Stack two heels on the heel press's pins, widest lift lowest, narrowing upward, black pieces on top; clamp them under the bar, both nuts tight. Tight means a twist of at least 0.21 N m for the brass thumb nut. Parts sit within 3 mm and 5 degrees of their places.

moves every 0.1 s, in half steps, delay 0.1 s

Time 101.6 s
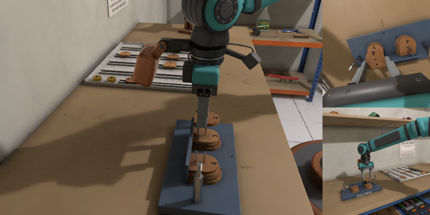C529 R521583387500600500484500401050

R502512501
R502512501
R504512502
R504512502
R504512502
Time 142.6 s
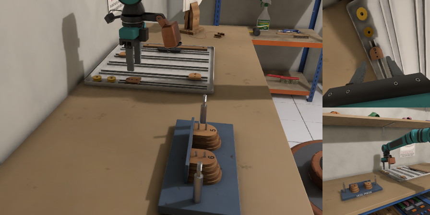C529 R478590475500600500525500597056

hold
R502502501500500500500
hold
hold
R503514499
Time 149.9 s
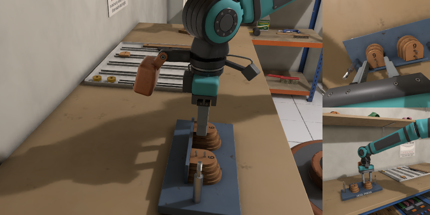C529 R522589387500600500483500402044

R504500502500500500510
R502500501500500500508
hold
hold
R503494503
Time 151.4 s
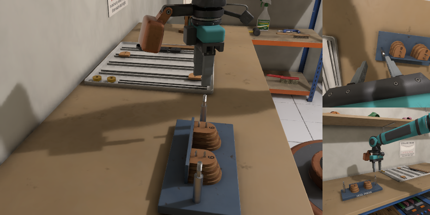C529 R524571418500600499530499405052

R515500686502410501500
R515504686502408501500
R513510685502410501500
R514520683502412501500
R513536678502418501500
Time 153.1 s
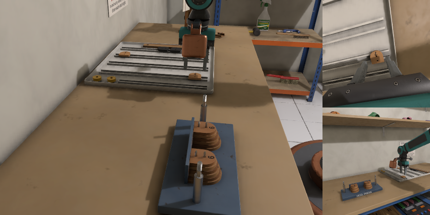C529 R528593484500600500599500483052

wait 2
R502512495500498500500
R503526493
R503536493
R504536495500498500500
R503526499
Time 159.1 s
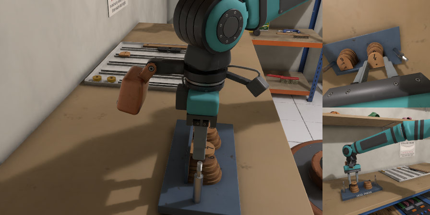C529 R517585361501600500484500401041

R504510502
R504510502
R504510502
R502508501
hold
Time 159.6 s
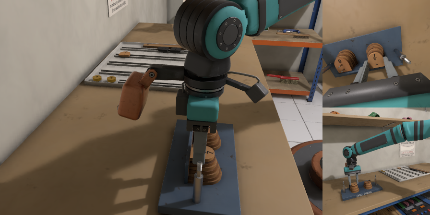C529 R517587361501600500484500401041

hold
hold
R501498503499500502511
hold
hold
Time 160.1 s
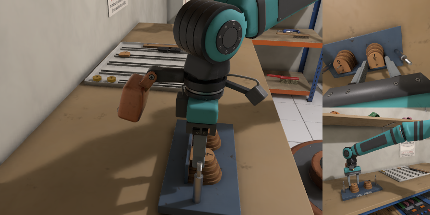C529 R517588361500600500484500401052

R504496502500500500500
R502488501
R502472501
R499444508500498500500
R497412523500494500500
R487402555500486500500
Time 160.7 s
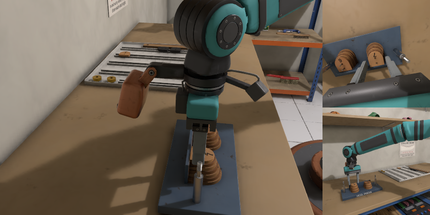C529 R517583362500600500485500401052

R474416600500480500500
R460448640500472500500
R452474664500468500500
R450490673500464500500
R451494675502462501500
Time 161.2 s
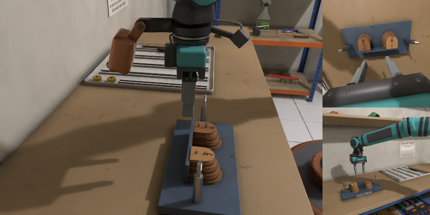C529 R510571384500600499501499400052

R451498677502458501500
R451498677502456501500
R449498676502452501500
R449498676502452501500
R449498676502450501500
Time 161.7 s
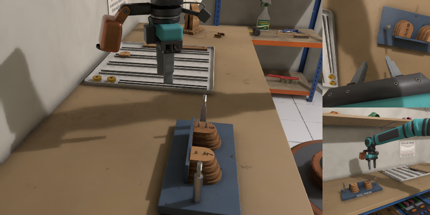C529 R499570420500600500531500405052

R449498676500450500500
R451498677500450500500
R451498677500448500500
R451496677501448503500
R449498676502448501500
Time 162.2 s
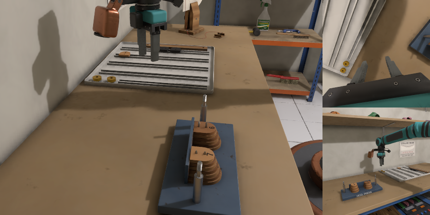C529 R488570455501600499563499422052

R449498676502450501500
R449500676502452501500
R449502676502454501500
R449504676502456501500
R450510674502456501500
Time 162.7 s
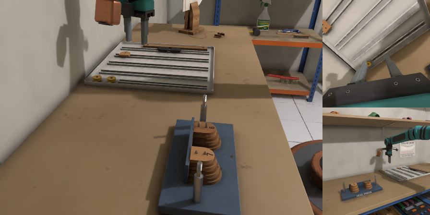C529 R478571491500600500586500448052

R450520673500458500500
R451532671500462500500
R451546666502466501500
R456564651502470501500
R463580624502474501500
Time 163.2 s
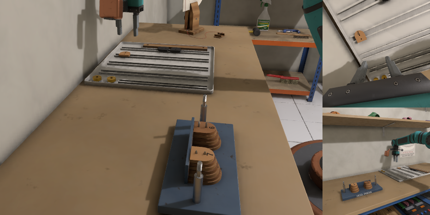C529 R467577526500600499597500474052

R475584587502482501500
R486574551502490501500
R495552522
hold
hold
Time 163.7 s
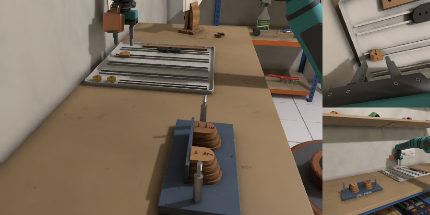C529 R462592540500600500599500484052

R501500498
hold
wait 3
R500498496
R501498494
hold
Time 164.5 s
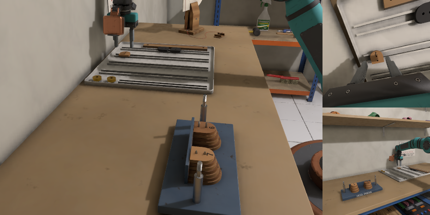C529 R462593540500600500599500484052

R502496496
hold
hold
R503512497
R505526493
R505536493
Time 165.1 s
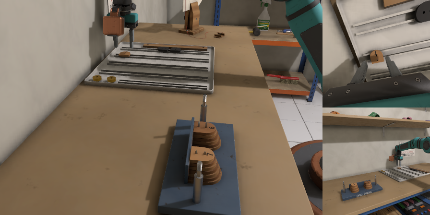C529 R462594540500600500599500484052

R502534495
R502526496
R501516498
hold
hold
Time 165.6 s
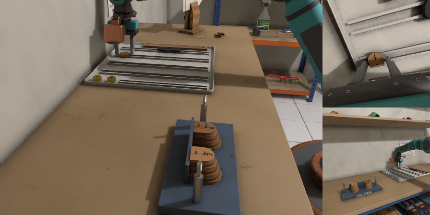C529 R463600539500600500599500484052

hold
hold
R501498498500500500484
hold
hold
R503498499500500500491
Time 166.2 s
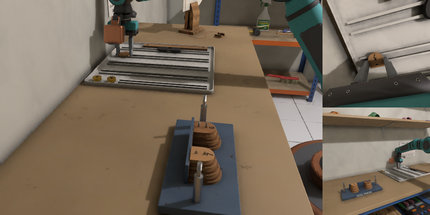C529 R462600539500600500599500484041

R503490499
R503474499
R504446491500502500500
R509416480500508500500
R518394453500516500500
R531386420502524501500
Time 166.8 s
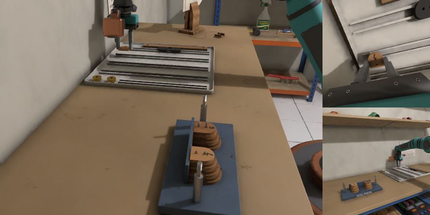C529 R464589537500600500598500481041

R544396386500530500500
R553416359500536500500
R558438348500540500500
R561456341500544500500
R563468337500548500500
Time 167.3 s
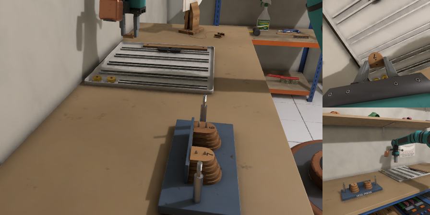C529 R473573511500600501590500457041

R565478336498550499500
R565486336498554499500
R565490336498554499500
R564494336500556500500
R564496336499556502500
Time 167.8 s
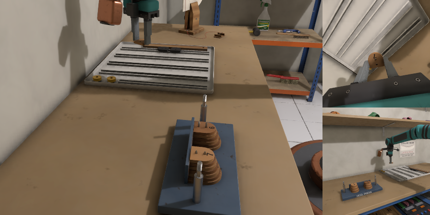C529 R486571478500600501568500427041

R564498336499556502500
R565496336497556501500
R565496336498556499500
R565496336498554499500
R565498336498552499500
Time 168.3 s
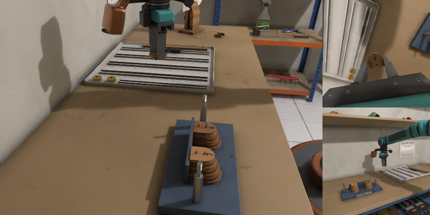C529 R499571444500600501534501406041

R565498336497550501500
R565498338497548501500
R565496338500546500500
R565498338498542499500
R563502337498538499500
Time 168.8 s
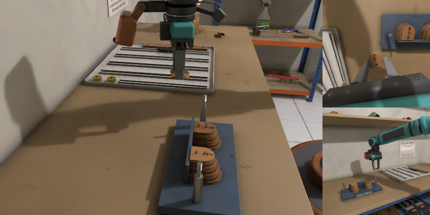C529 R512571411500600501501501400041

R558518353498532499500
R549542379498524499500
R534560417498516499500
R521564452
R509548480
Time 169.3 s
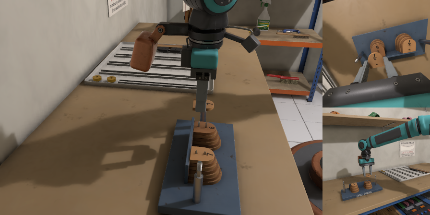C529 R521579388500600500484500401041

hold
R502508501
hold
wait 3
R502498505
hold
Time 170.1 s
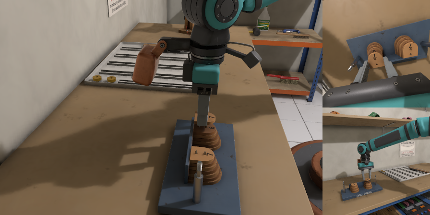C529 R521583387500600500484500401041

hold
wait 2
R502498501
R502500501
R502504501
R502506501
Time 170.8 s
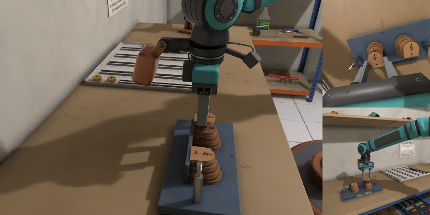C529 R521583387500600500484500401041

R502510501
R502510501
R502510501
R504510502
R504510502
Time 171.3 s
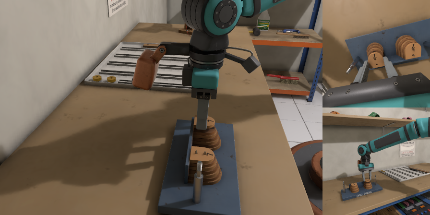C529 R521586387500600500484500401041

R504510502
R502508501
hold
hold
hold
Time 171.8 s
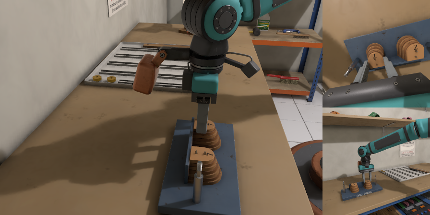C529 R522587387500600500484500401041

R502498501500500500510
R502498501500500500509
hold
hold
R501488503
R501472503
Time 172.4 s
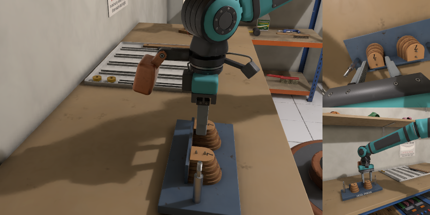C529 R521588387501600500484500401050

R500446509499506502500
R502416521499514502500
R498408554500528500500
R491420599500544500500
R487448639500558500500
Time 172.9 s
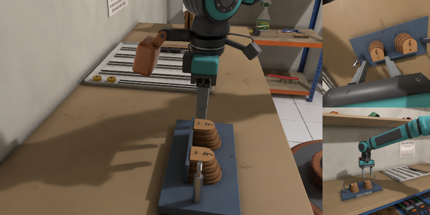C529 R521575391500600500475500403050

R484472666500570500500
R484488674502578501500
R484496676503584499500
R484498674503588499500
R485498673503592499500
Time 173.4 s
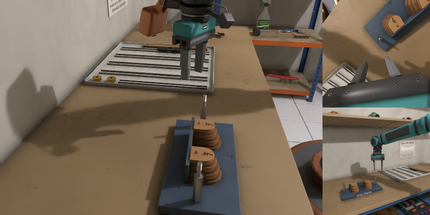C529 R517570424500600499431499428050

R485498668502594501500
R485498664502594501500
R486498660502594501500
R485500657503594499500
R486500656503596499500
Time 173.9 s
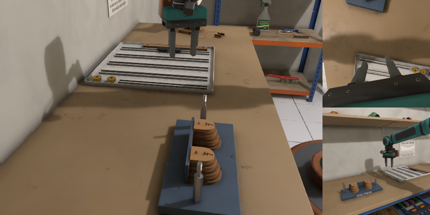C529 R514570457500600499401500486050

R485500653503596499500
R485500653503594499500
R484500655502594501500
R485500657500594500500
R485500659500594500500
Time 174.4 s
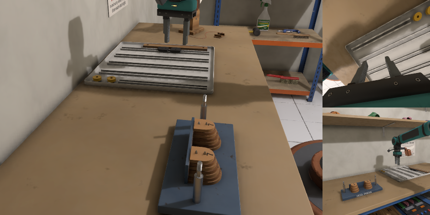C529 R510570488500600500414500550050

R485504664501594498500
R483508667503594499500
R483514672503592499500
R483520674503588499500
R483534672502582501500
